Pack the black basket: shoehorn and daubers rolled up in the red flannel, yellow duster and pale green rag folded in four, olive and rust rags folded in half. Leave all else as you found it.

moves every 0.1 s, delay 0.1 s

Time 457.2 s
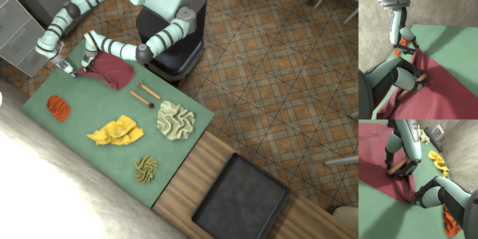C576 R347807389500600500568500427000t509535605i518537604m505544606e347780473 L368809400500600500563500578007t513470604i518451605m503449605e453757393

Lt504471486
hold
hold
hold
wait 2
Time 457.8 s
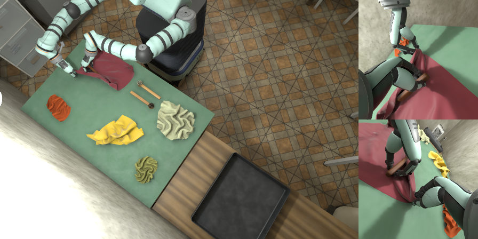C576 R347807389500600500568500427000t509535605i518537604m505544606e347780473 L368809400500600500563500578007t513470604i518450605m503449605e454757393

L500497504500502500500
L498497508500503500500
L497497510500503500500
L497497511500503500500
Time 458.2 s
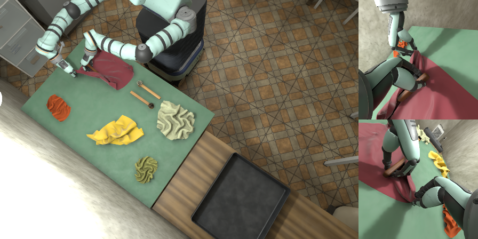C576 R347807389500600500568500427000t509535605i518537604m505544606e347780473 L367809403500600500565499576007t513469604i518450605m503449605e452757394

L498496512500503501500
L499496512
L501496512
L504496512500499500500
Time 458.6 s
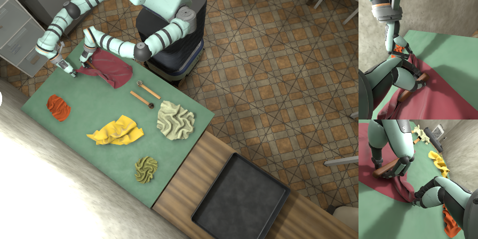C576 R347807389500600500568500427000t509535605i518537604m505544606e347780473 L365808408500600500567500574007t513469604i518450605m503449605e451757396

L505496511500498500500
L506496511500498500500
L506496511500498500500
L506495511500498499500
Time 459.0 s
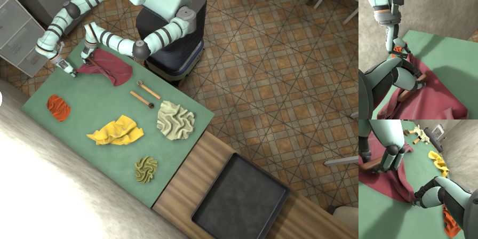C576 R347807389500600500568500427000t509535605i518537604m505544606e347780473 L367807413500600500565500576007t513469604i518450605m503449605e450755397

L506495511500498499500
L505496511500498500500
L504497506
hold
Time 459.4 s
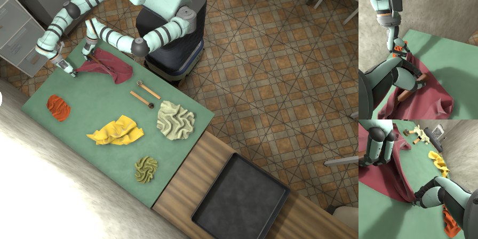C576 R347807389500600500568500427000t509535605i518537604m505544606e347780473 L369806417500600500563500577007t513469604i518450605m503449605e450753399

hold
hold
hold
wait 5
L501493498505500500500
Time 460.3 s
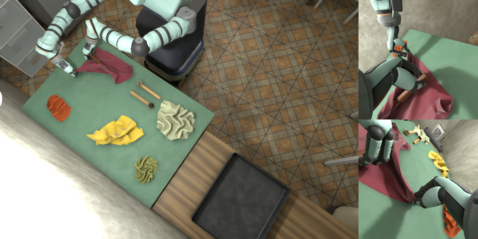C576 R347807389500600500568500427000t509535605i518537604m505544606e347780473 L369806417500600500563500577007t513469604i518450605m503449605e450753399

L500489495510500500500
L500486493512501501500
L500485492513501501500
L500485492513501500500
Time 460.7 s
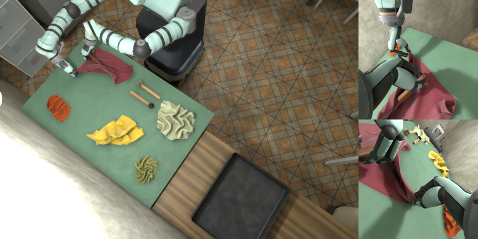C576 R347807389500600500568500427000t509535605i518537604m505544606e347780473 L368802415500599515564489576007t513469604i518450605m503449605e453754395

L500485493512501500500
L501485493510501501500
L502485493509501501500
L501485494508502501500
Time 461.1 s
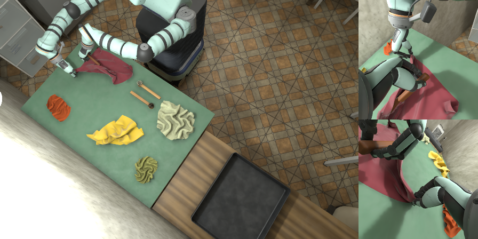C576 R347807389500600500568500427000t509535605i518537604m505544606e347780473 L368796412500595532565476572007t513469604i518450605m503449605e456755392

L501485494507502501500
L501485493507501501500
L501485493507501501500
L501485494507502501500
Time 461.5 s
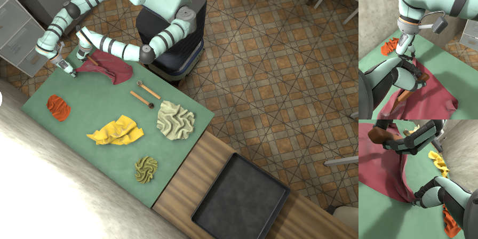C576 R347807389500600500568500427000t509535605i518537604m505544606e347780474 L368790409500591542567469567007t513469604i518450605m503449605e457755391

L501485494507502500500
L501485493507501500500
L501486494507501501500
L502491497504501501500
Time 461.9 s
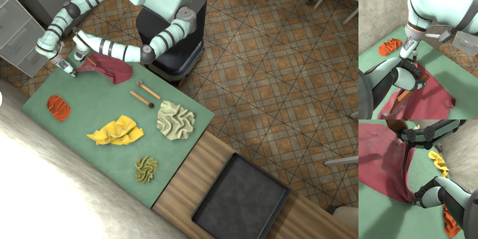C576 R347807389500600500568500427000t509535605i518537604m505544606e347780474 L367784406500585552569462562007t513469604i518450605m503449605e457754391

hold
hold
hold
hold
L504494498502499504500
